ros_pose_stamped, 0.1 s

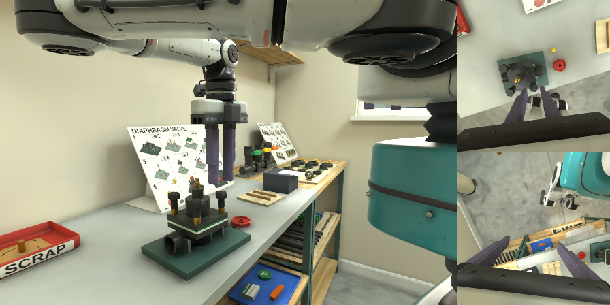R 322 -280 1150, 0 0 -100, 0 100 0, 128. L 404 199 984, 0 0 -100, 28 -96 0, 34. Base. Camera -71 461 1113, 85 -51 -13, -51 -86 0
right_pose: {position: {x: 0.3220, y: -0.2795, z: 1.1495}, orientation: {x: 0.000, y: -1.000, z: -0.001, w: 0.000}}
right_gripper: {position: 0.1280}
left_pose: {position: {x: 0.4041, y: 0.1989, z: 0.9838}, orientation: {x: 0.990, y: 0.140, z: 0.000, w: 0.002}}
left_gripper: {position: 0.0340}
base: {forward: 0.0000, left: 0.0000, turn_left: 0.000}

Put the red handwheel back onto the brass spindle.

right_pose: {position: {x: 0.3220, y: -0.2796, z: 1.1495}, orientation: {x: 0.000, y: -1.000, z: -0.001, w: 0.000}}
left_pose: {position: {x: 0.4067, y: 0.1952, z: 1.0128}, orientation: {x: 0.990, y: 0.140, z: -0.001, w: 0.001}}
base: {forward: 0.0001, left: 0.0000, turn_left: 0.000}
